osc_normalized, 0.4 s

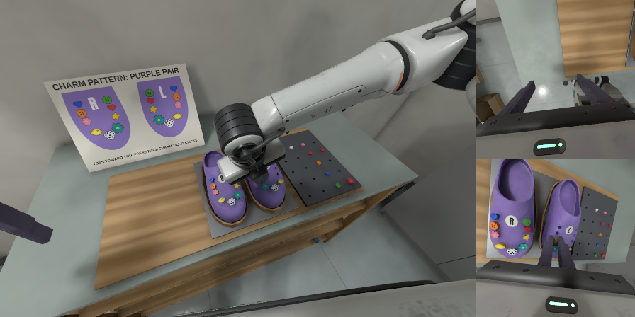R 418 -103 931, 30 -27 -92, 21 -92 34, 13. L 271 369 1022, 0 0 -100, 22 -98 0, 110. Base. Head -7 49. Camera 147 -9 1334, 65 -8 -76, -12 -99 0

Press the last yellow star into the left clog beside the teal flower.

[0.019, -0.017, -0.059, -0.001, -0.006, 0.006, 0.94, 0.000, 0.000, 0.000, 0.000, 0.000, 0.000, -0.72, 0.000, 0.000, 0.000, 0.000, 0.000]
